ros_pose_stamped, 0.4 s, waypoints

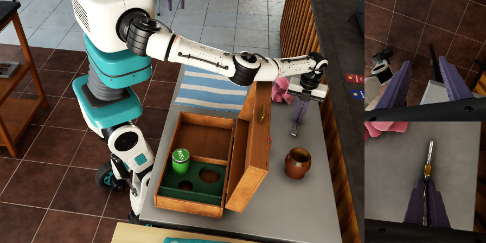R 578 -449 14, 0 0 -100, 63 -78 0, 6. L 449 299 179, 0 0 -100, 98 -20 0, 50. Base. Camera -312 -1118 973, 35 63 -69, 87 -49 0
right_pose: {position: {x: 0.5781, y: -0.4493, z: 0.0142}, orientation: {x: -0.943, y: -0.332, z: 0.000, w: 0.002}}
right_gripper: {position: 0.0061}
left_pose: {position: {x: 0.4489, y: 0.2994, z: 0.1786}, orientation: {x: 0.773, y: 0.634, z: -0.002, w: 0.000}}
left_gripper: {position: 0.0500}
base: {forward: 0.0000, left: 0.0000, turn_left: 0.000}

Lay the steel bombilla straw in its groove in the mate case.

right_pose: {position: {x: 0.5751, y: -0.4468, z: 0.0307}, orientation: {x: -0.946, y: -0.325, z: -0.002, w: -0.002}}
right_gripper: {position: 0.0002}
left_pose: {position: {x: 0.4492, y: 0.2996, z: 0.1787}, orientation: {x: 0.774, y: 0.633, z: -0.002, w: 0.001}}
base: {forward: -0.0002, left: 0.0001, turn_left: 0.000}
